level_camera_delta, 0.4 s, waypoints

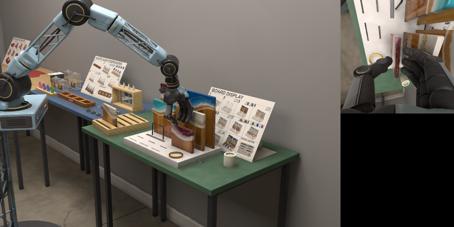R 40 634 1978, 15 97 16, 76 -22 61, 24, tips 0 -25 176, 30 23 178, 0 22 178, -30 23 178. Base. Camera 812, 0 29 96, 100 0 0

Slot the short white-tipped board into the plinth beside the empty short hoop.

R382488606501503500501t500500500i500500500m500500500r500500500 B500500500
